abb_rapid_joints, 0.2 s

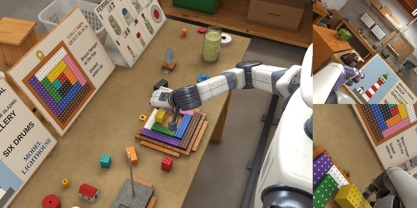R joints 41 42 -54 122 12 -103 44, 515 -236 73, 5 -43 -90, 100 0 5, 14, tips 15 27 124, 16 66 125, 7 45 62, -10 43 56, -22 42 51. L joints -5 19 51 124 80 -63 49, 454 421 257, 65 -76 -6, -76 -65 -3, 96, tips 15 12 123, 21 -106 124, 4 -106 125, -13 -107 122, -28 -104 102. Torso joints 659. Base. Camera 197 569 1043, 27 -62 -74, -92 -39 0
T_ROB_R: MoveAbsJ [41.4,41.8,-54.3,122.4,11.7,-103.1,43.7], vmax, fine, tool0;
T_ROB_R: g_MoveTo 13.6;
T_ROB_R: Set_thumb [15.2,27.1,124.2];
T_ROB_R: Set_index [15.6,66.4,124.9];
T_ROB_R: Set_middle [6.7,45.1,62.5];
T_ROB_R: Set_ring [-9.9,42.6,56.2];
T_ROB_R: Set_little [-22.0,41.6,50.9];
T_ROB_L: MoveAbsJ [-4.9,19.1,51.2,123.7,79.9,-63.0,48.8], vmax, fine, tool0;
T_ROB_L: g_MoveTo 96.0;
T_ROB_L: Set_thumb [15.0,12.0,123.1];
T_ROB_L: Set_index [21.1,-105.6,124.2];
T_ROB_L: Set_middle [4.0,-106.2,125.3];
T_ROB_L: Set_ring [-12.6,-106.9,121.5];
T_ROB_L: Set_little [-28.1,-104.4,102.2];
Set_torso [659.3];
Set_base [0.0,0.0,0.0];

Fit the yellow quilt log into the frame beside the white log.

T_ROB_R: MoveAbsJ [41.0,41.7,-54.8,122.0,10.9,-102.9,44.0], vmax, fine, tool0;
T_ROB_R: g_MoveTo 0.0;
T_ROB_R: Set_thumb [16.3,40.9,120.7];
T_ROB_R: Set_index [17.2,53.5,121.4];
T_ROB_R: Set_middle [6.7,45.2,62.5];
T_ROB_R: Set_ring [-10.0,42.0,56.3];
T_ROB_R: Set_little [-21.7,41.7,50.9];
